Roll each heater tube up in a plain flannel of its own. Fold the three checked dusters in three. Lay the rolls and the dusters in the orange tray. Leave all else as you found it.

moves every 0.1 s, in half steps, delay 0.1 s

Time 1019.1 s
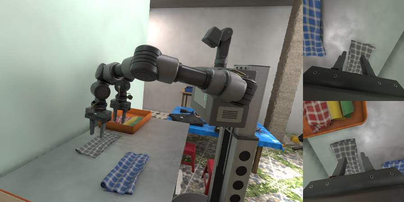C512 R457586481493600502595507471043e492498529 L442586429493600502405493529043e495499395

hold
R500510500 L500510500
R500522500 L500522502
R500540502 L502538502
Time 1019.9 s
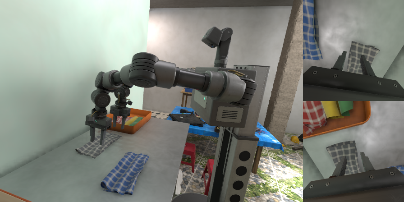C512 R457599481493600502595507471043e491508528 L442599430493600502405493529043e494508396

R500546500 L502546502
R502534500 L502534500
R500526500 L500526500
R500518500 L500518500
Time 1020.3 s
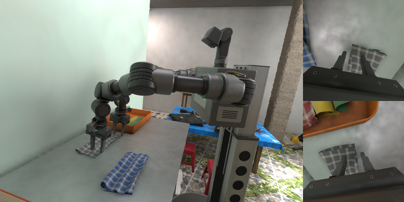C512 R457608481493600502595507471043e491514527 L442608430493600503405492529043e493514396

R500516500 L500514500
R502514500 L500514500
R502512500 L500512500
R500508500 L500510500
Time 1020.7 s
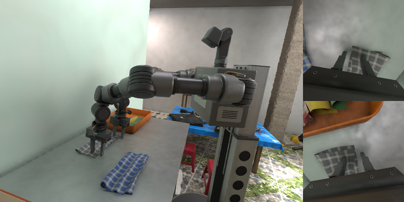C512 R457611481493600502595507471043e491516526 L442611430493600503405492529043e493516397

R498506500 L500506500
hold
hold
R500504500500500502496 L500504500500500500496
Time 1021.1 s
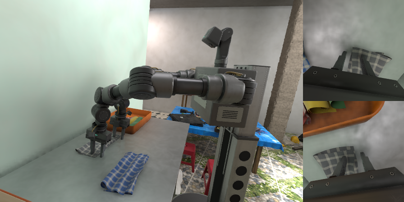C512 R457612481493600502595507471043e491516526 L442612430492600502405492529043e493517397

R500504500500500502493 L500504500500500500493
R498504500500500502492
R496504502502500502495 L496502502502500502495
R494504502 L494502502
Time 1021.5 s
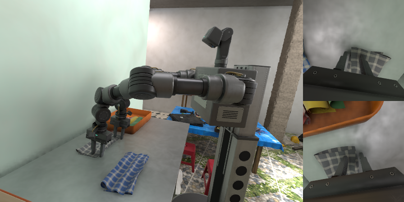C512 R457612481492600502595508471031e491516526 L442612430492600502405492529031e493517396

R494504502500500502496 L494502502500500502496
R492504504500500504500 L494504502500500502500
R492504504502500504495 L494502502500500502496
R490504504 L494502502502500502500
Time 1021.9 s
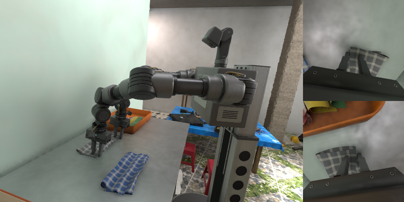C512 R457612481491600503595510471028e491516526 L441612430490600503405490529027e493517396

R492504502500500502496 L494504502502500502496
R492504502500502504500 L494502500502500504500
R494502502502502504496 L496502502500500504495
R494502502 L494502502
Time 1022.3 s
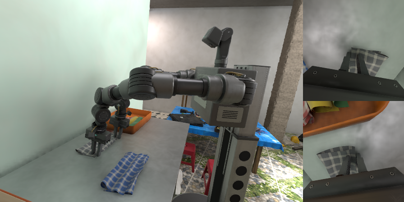C512 R455612481489599503595512471020e491516526 L440612430488599504405488529020e493517395

R494502502500500502495e500496500 L494502502500500500496
R494502504e500494502
R494504504500500502496 L496504502500500500496
R494504502 L494504502
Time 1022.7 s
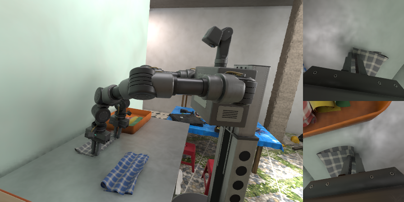C512 R454612482487599504595514471010e491515526 L439612431487599504405487529011e493517396

R494506502500500500497 L494506502500500500497
R494506502 L494506500
R496510504500500498497 L496510502500500500497
R496510504 L496510502
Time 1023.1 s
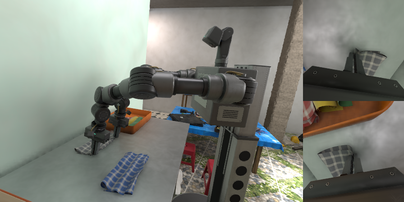C512 R453611482486599504594515471003e491515526 L438611431486599504405486529003e493517396

hold
L498508500
R498510502500500498497 L498506500500500498497
hold
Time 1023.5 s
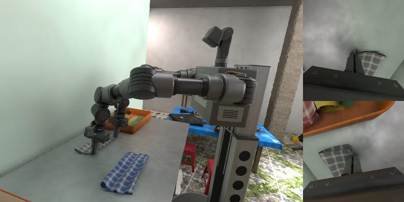C512 R453611482486599504595514471003e491515526 L438611431486599504405485529003e493517397

hold
R500508502 L498506498
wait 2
R500504502 L498502500
R498500502 L498498500
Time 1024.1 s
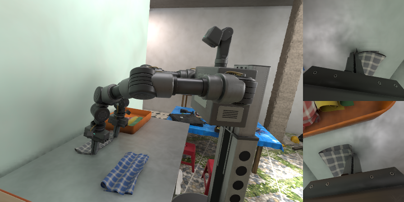C512 R453611482486599504595514471003e491515526 L438611431487599504405486529003e493517397

R498492502500500498500 L496490500
R498484502 L496482500498500498500
R498476502500500498500 L498476500498500496500
R498474502500500496500 L498474500
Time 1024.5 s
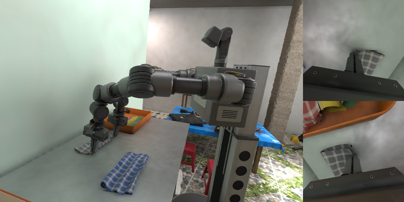C512 R452608482488599504595513471003e491513526 L437608432488599504405488529003e493515398

R498476500 L496474502500500498500
R498480500500500498500 L496478502500500498500
R498484500 L498484500
R498490502498500498500 L498490500498500498500
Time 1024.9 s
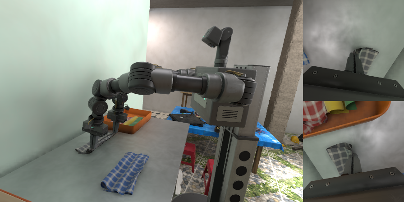C512 R452603482489599504595511471003e491510526 L436603432490599504405489529003e493512400

R500496500
R500498500 L500498500
hold
hold
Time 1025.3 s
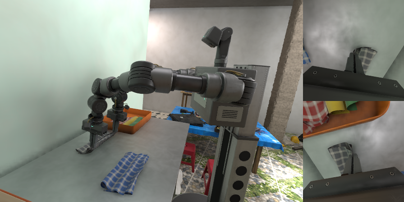C512 R451603483490599503595510471003e491510526 L436603432490599503405490529003e493512401

hold
hold
R498492502 L496492502
R494482502 L492482504
R488468504 L486468504
